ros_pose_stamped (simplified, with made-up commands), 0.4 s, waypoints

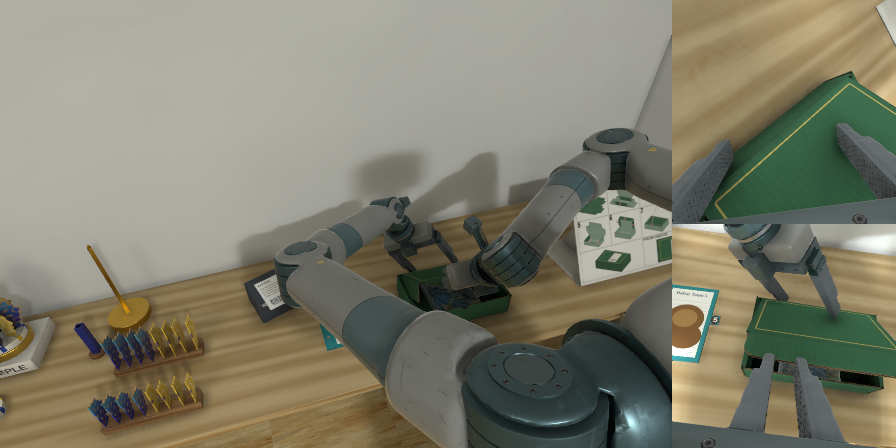R 514 63 985, 62 0 -79, 0 -100 0, 22. L 692 26 861, 0 -54 -84, -42 -76 49, 115. Base. Camera -53 408 1645, 79 -12 -60, -22 -97 -8
right_pose: {position: {x: 0.5139, y: 0.0628, z: 0.9854}, orientation: {x: -0.945, y: 0.001, z: -0.326, w: 0.001}}
right_gripper: {position: 0.0219}
left_pose: {position: {x: 0.6920, y: 0.0263, z: 0.8609}, orientation: {x: 0.937, y: -0.208, z: 0.060, w: 0.273}}
left_gripper: {position: 0.1145}
base: {forward: 0.0000, left: 0.0000, turn_left: 0.000}

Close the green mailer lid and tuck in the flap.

right_pose: {position: {x: 0.5207, y: 0.0623, z: 0.9651}, orientation: {x: -0.940, y: 0.004, z: -0.342, w: 0.000}}
left_pose: {position: {x: 0.6917, y: 0.0267, z: 0.8601}, orientation: {x: 0.938, y: -0.210, z: 0.060, w: 0.271}}
base: {forward: 0.0000, left: -0.0001, turn_left: 0.000}
